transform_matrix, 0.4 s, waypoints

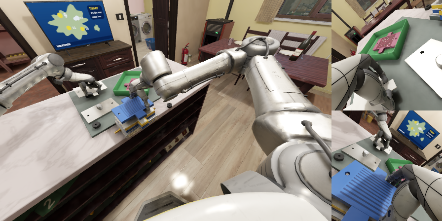R 545 -37 113, 1 3 -100, 92 40 2, 91, tips 10 -3 134, 26 104 136, 7 105 136, -11 106 132. L 795 215 48, 4 -2 -100, -41 91 -3, 9, tips 17 -34 122, 19 -70 124, 7 -48 70, -11 -46 62. Base. Head -19 46. Camera 133 -25 465, 66 -22 -72, -32 -95 0
right matrix: -0.401 0.916 0.015 0.545 0.916 0.400 0.028 -0.037 0.020 0.025 -0.999 0.113; gripper: 0.091; thumb: 0.010 -0.003 0.134; index: 0.026 0.104 0.136; middle: 0.007 0.105 0.136; ring: -0.011 0.106 0.132
left matrix: -0.911 -0.411 0.037 0.795 -0.412 0.911 -0.016 0.215 -0.027 -0.030 -0.999 0.048; gripper: 0.009; thumb: 0.017 -0.034 0.122; index: 0.019 -0.070 0.124; middle: 0.007 -0.048 0.070; ring: -0.011 -0.046 0.062
base: 0.000 0.000 0.000
head: -0.325 0.798

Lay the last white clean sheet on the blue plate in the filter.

right matrix: -0.401 0.916 0.013 0.545 0.916 0.400 0.030 -0.037 0.023 0.024 -0.999 0.085; gripper: 0.076; thumb: 0.008 0.045 0.130; index: 0.024 0.078 0.137; middle: 0.007 0.088 0.135; ring: -0.012 0.098 0.132
left matrix: -0.911 -0.411 0.037 0.793 -0.412 0.911 -0.016 0.213 -0.028 -0.030 -0.999 0.110; gripper: 0.000; thumb: 0.018 -0.046 0.119; index: 0.021 -0.056 0.118
head: -0.324 0.798
